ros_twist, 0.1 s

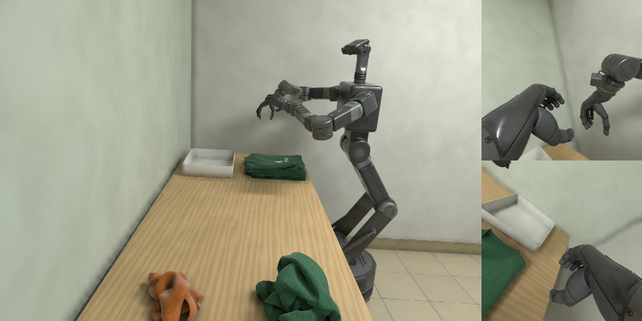R 491 -213 282, 3 0 -100, 100 -1 3, 55, tips 15 12 124, 21 81 125, 4 82 125, -12 82 122, -28 85 109. L 455 -57 384, 29 -81 -51, -61 26 -75, 55, tips 15 -12 124, 21 -82 125, 4 -82 125, -13 -83 122, -28 -84 110. Base. Camera 581 2065 678, 2 -96 -29, -100 -4 5

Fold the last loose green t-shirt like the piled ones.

right_twist: {linear: {x: 0.000, y: 0.003, z: 0.001}, angular: {x: 0.00, y: 0.00, z: 0.00}}
right_gripper: {position: 0.055}
right_thumb: {thumb_x: 0.000, thumb_y: 0.000, thumb_z: 0.000}
right_index: {index_x: 0.000, index_y: 0.000, index_z: 0.000}
right_middle: {middle_x: 0.000, middle_y: 0.000, middle_z: 0.000}
right_ring: {ring_x: 0.000, ring_y: 0.000, ring_z: 0.000}
right_little: {little_x: 0.000, little_y: 0.000, little_z: 0.000}
left_twist: {linear: {x: 0.127, y: 0.257, z: -0.143}, angular: {x: 0.71, y: 0.59, z: 0.90}}
left_gripper: {position: 0.055}
left_thumb: {thumb_x: 0.000, thumb_y: 0.000, thumb_z: 0.000}
left_index: {index_x: 0.000, index_y: 0.000, index_z: 0.000}
left_middle: {middle_x: 0.000, middle_y: 0.000, middle_z: 0.000}
left_ring: {ring_x: 0.000, ring_y: 0.000, ring_z: 0.000}
left_little: {little_x: 0.000, little_y: 0.000, little_z: 0.000}
cmd_vel: {linear: {x: 0.000, y: 0.000}, angular: {z: 0.00}}
